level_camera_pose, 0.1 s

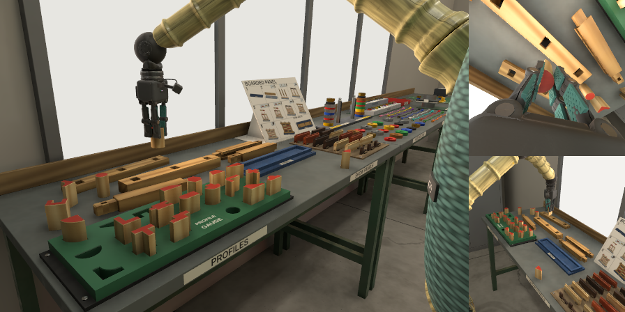R -232 210 932, 0 100 1, -34 1 -94, 20. Base. Camera 354, 0 29 96, 100 -1 0
R442552483500600501466501406020 B500500500

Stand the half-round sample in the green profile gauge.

R441553468500600500482500402011
